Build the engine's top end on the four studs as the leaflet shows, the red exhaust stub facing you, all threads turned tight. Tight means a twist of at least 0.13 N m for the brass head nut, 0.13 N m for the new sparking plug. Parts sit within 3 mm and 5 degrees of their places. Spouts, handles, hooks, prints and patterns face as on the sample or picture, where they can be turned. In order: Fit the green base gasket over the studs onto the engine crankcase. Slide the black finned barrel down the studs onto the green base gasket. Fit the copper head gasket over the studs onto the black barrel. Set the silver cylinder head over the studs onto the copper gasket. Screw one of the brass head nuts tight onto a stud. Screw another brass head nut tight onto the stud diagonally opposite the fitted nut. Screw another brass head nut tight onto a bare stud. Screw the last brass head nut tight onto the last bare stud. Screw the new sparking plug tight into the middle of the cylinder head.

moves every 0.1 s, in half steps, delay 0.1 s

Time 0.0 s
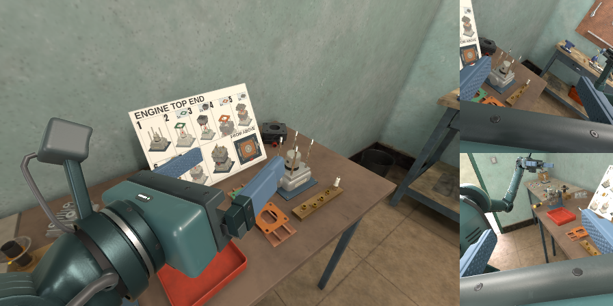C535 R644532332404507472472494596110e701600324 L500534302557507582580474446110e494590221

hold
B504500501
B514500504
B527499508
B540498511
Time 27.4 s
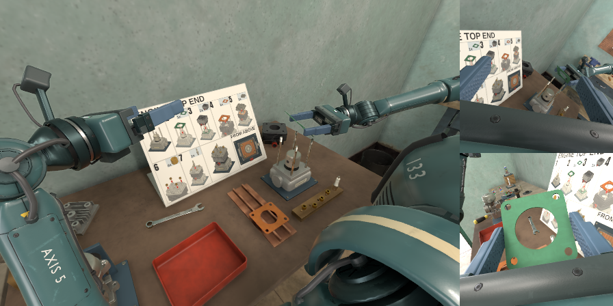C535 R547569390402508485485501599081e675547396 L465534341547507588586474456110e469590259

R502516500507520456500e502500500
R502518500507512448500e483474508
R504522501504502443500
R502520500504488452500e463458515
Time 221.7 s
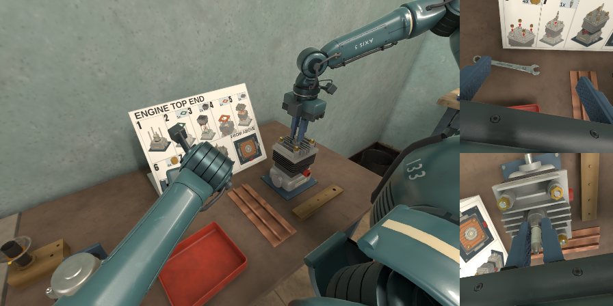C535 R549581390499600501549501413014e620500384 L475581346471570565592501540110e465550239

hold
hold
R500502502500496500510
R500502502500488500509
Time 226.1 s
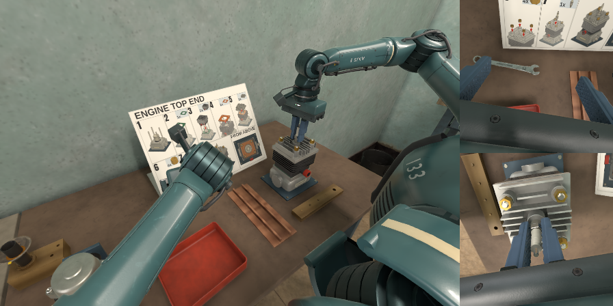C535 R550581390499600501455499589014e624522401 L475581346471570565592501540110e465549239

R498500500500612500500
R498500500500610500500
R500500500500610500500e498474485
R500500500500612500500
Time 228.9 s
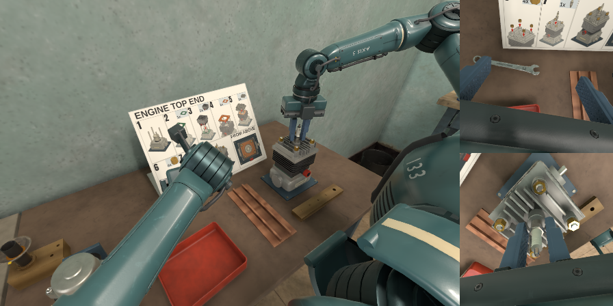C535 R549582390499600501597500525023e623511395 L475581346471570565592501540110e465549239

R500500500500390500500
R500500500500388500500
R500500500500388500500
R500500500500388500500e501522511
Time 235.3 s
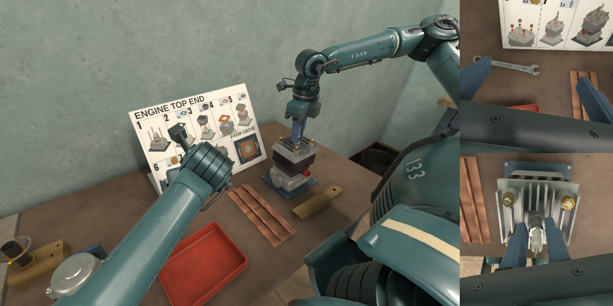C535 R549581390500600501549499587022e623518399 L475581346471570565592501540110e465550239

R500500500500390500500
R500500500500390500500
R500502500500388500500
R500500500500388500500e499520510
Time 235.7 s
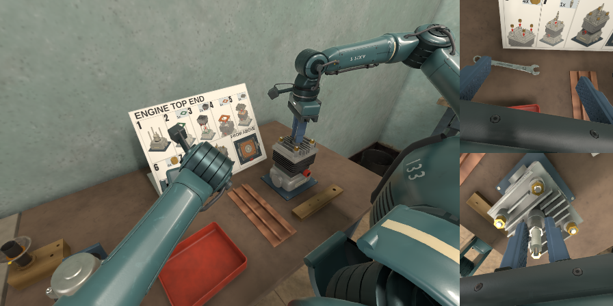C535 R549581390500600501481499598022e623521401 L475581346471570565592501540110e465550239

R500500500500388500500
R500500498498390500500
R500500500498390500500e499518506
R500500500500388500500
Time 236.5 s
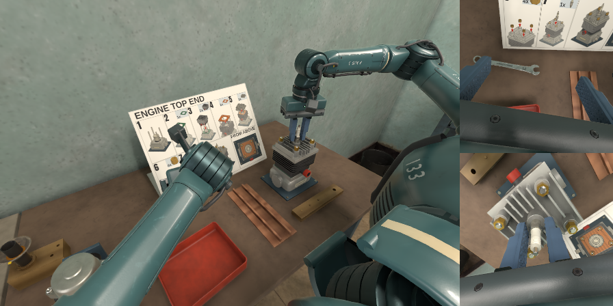C535 R549581390499600501405500467022e623531404 L475581346471570565592501540110e465549239

R500500500500388500500
R500500500500396500487
R500500500500436500500
R500500500500484500500e500494498
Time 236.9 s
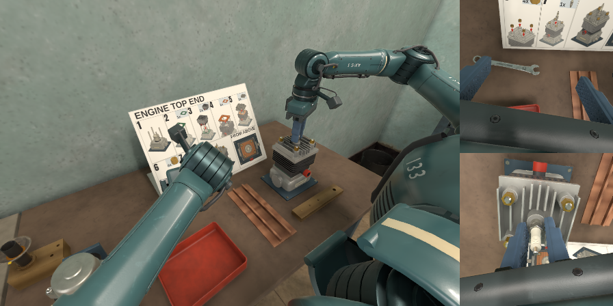C535 R549581390499600501447501416015e623534405 L475581346471570565592501540110e465549239

R500500500500542500500
R500500500500588500500
R500500500500608500494
R500500500500612500504
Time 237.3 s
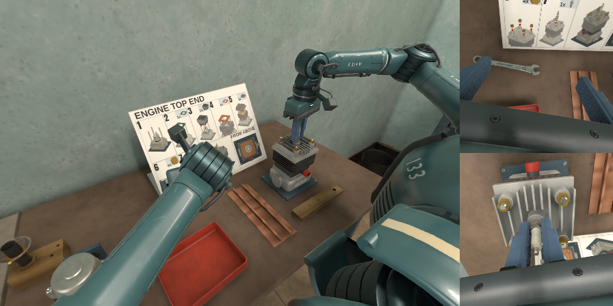C535 R550581390499600501413500451014e623531405 L475581346471570565592501540110e465549239

R500500500500612500500e500478492
R500500500500612500500
R500500500500610500500
R500500500500610500500
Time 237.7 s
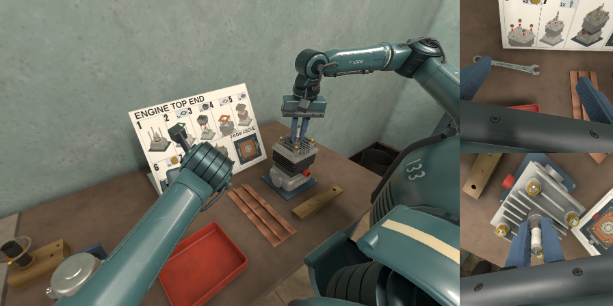C535 R550581390499600501404499529014e624528403 L475581346471570565592501540110e465550239

R500500500500612500500e498476491
R500500500500612498500
R500500500500612500500
R500500500500612500500
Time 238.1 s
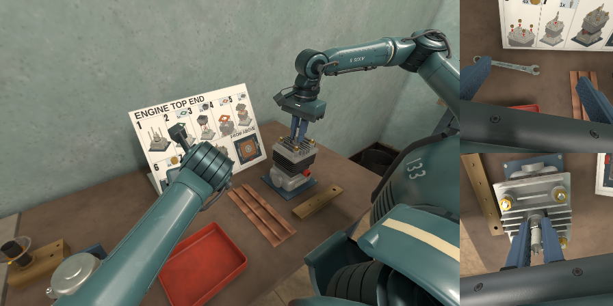C535 R550581390500600501455499589014e624523402 L475581346471570565592501540110e465549239

R500500500500612500500e499476487
R500500500500610500500
R500500500500610500500
R500500500500612500500
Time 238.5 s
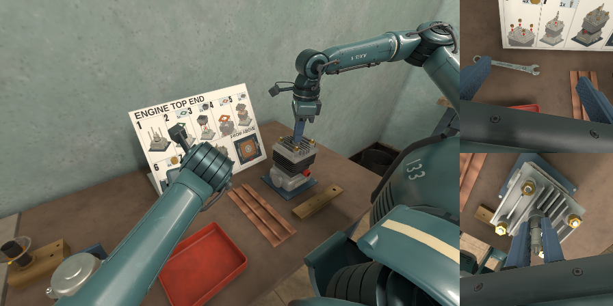C535 R550581390499600501533499594014e624519399 L475581346471570565592501540110e465550239

R500500500500612500500e496472484
R500500500500610500500
R500500500500612500500
R500500500500612500500
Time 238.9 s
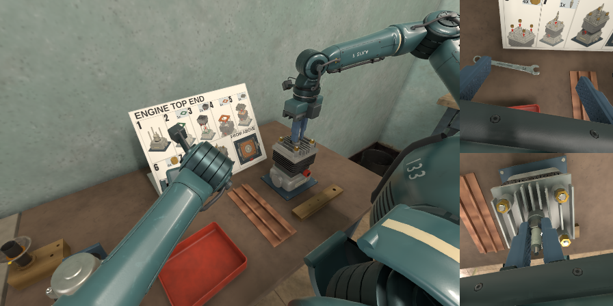C535 R550582390499600501586500551014e624514397 L475581346471570565592501540110e465549239

R500500500500612500500
R500500502500612500500e490468475
R500500502500610500500
R500500502500610500500
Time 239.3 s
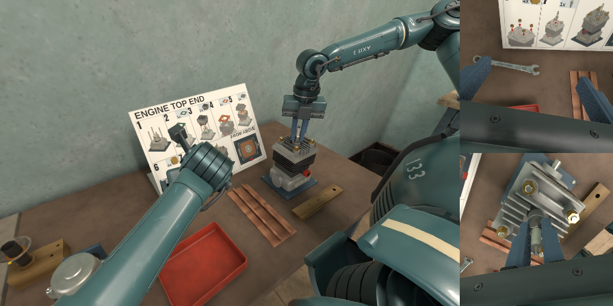C535 R550582390499600501593501463014e622507392 L475581346471570565592501540110e465550239

R500500502500612500500
R500500502500604500500
R500500502500566500500
R500500502500526500500
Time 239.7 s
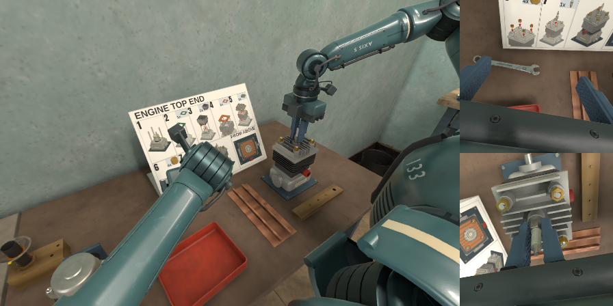C535 R550582390499600501549501413014e620502387 L475581346471570565592501540110e465550239

hold
hold
R500500502500498500510
R500500502500488500508
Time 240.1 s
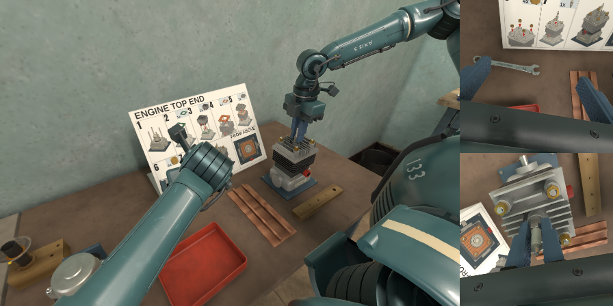C535 R550582390499600501547502412016e620502387 L475581346471570565592501540110e465550239

R500500500500450500500
R500500498500412498500
R500500500500392498500
R500500500500390500500e506526524
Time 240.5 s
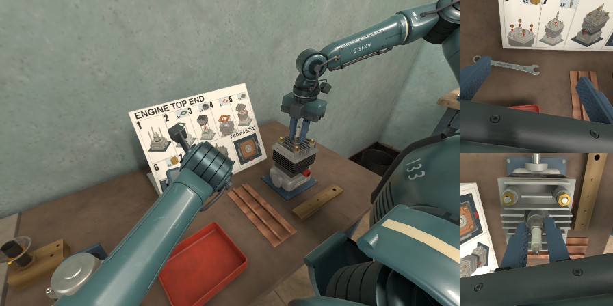C535 R549582390500600501585501448022e621506391 L475581346471570565592501540110e465550239

R500502500500390500500
R500500500500388500500
R500500500500388500500
R500500500500388500500
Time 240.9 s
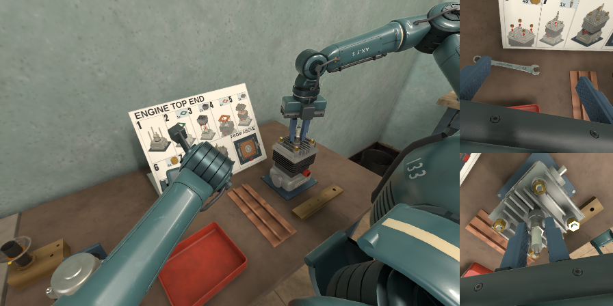C535 R549581390499600501597500525022e623512396 L475581346471570565592501540110e465549239

R500502498500388500500e502524515
R500500500498390500500
R500500500500390500500
R500500500500388500500
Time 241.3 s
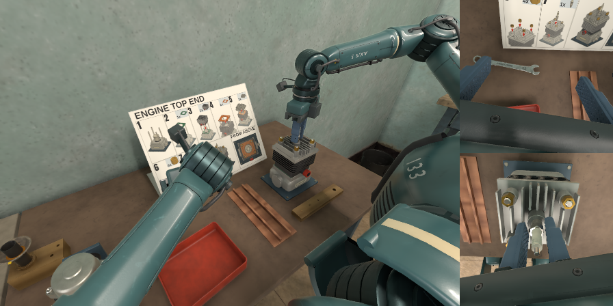C535 R549581390500600501558499582022e623516398 L475581346471570565592501540110e465549239

R500500500500388500500e499520510
R500500500500390500500
R500500500500390500500
R500502500498388500500
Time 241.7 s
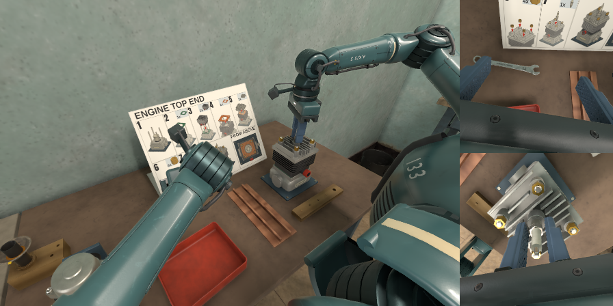C535 R549582390499600501471499596022e624523402 L475581346471570565592501540110e465549239

R500500500500388500500e496520507
R500500500500388500500
R500500500500388500500
R500500500500390500500e499516506
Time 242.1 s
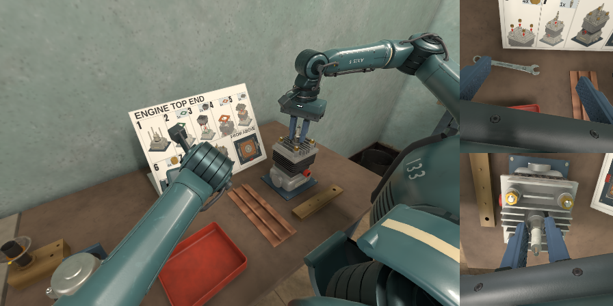C535 R549582390500600501416499554022e623526403 L475581346471570565592501540110e465549239

R500502500500390500500
R500500500500388500500
R500500500500388498500
R500500500500390500500e497512503
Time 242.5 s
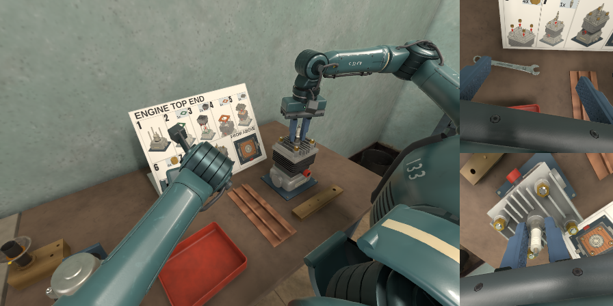C535 R549582390500600502405500467022e623531405 L475581346471570565592501540110e465549239

R500500500498388500500
R500500500500396500487
R500500500500436500500
R500500500500486500500
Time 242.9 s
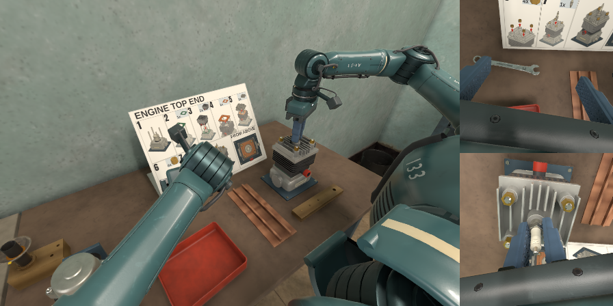C535 R549582390499600502447501415015e623534405 L475581346471570565592501540110e465549239

R500500500500544500500
R500500500500586500500e501480494
R500500500500606500494
R500500500500612500500
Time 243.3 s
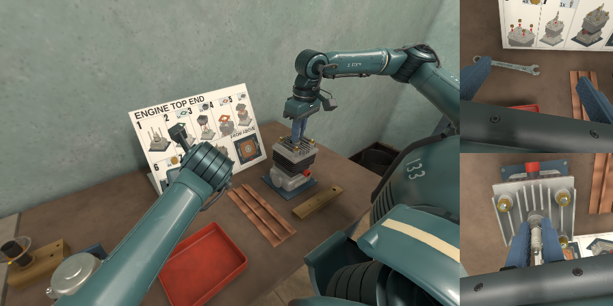C535 R549582390500600501413500451015e623531405 L475581346471570565592501540110e465549239

R500500500500612500504
R500500500500612500500
R500500500500610500500e500478492
R500500500500610500500
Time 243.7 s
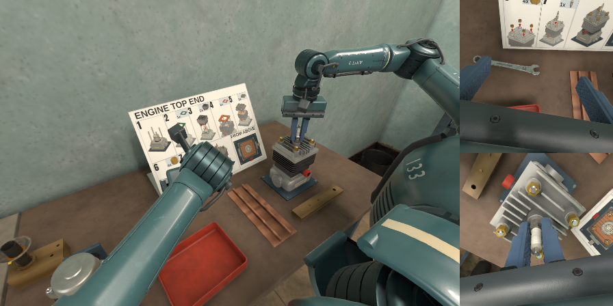C535 R550582390500600501402499520015e623529404 L475581346471570565592501540110e465549239

R500502500500612500500
R500502500500612500500
R500502500500612500500e499474489
R498502500500612500500
